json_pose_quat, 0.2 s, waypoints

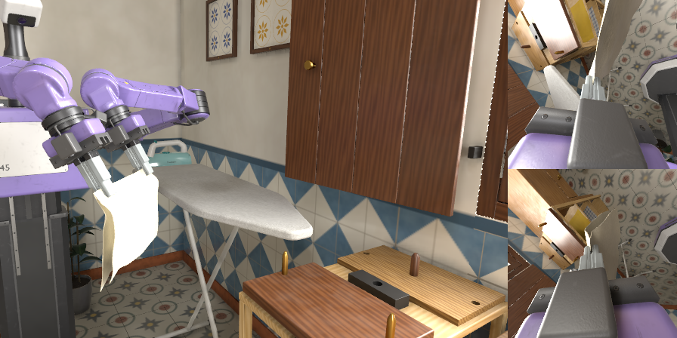R 640 84 308, 30 37 -88, -55 -68 -48, 2. L 481 210 306, 29 37 -88, -55 -69 -47, 3. Base. Camera 1319 -70 476, -80 56 -19, 57 82 2
{"right": {"position": [0.640, 0.084, 0.308], "rotation": [0.233, -0.914, 0.323, -0.081], "gripper": 0.002}, "left": {"position": [0.481, 0.210, 0.306], "rotation": [0.229, -0.917, 0.319, -0.076], "gripper": 0.003}, "base": [0.000, 0.000, 0.000]}

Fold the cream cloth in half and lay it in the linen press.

{"right": {"position": [0.642, 0.085, 0.307], "rotation": [0.232, -0.915, 0.321, -0.081], "gripper": 0.000}, "left": {"position": [0.481, 0.211, 0.305], "rotation": [0.228, -0.917, 0.319, -0.076], "gripper": 0.000}, "base": [0.052, 0.002, 0.072]}
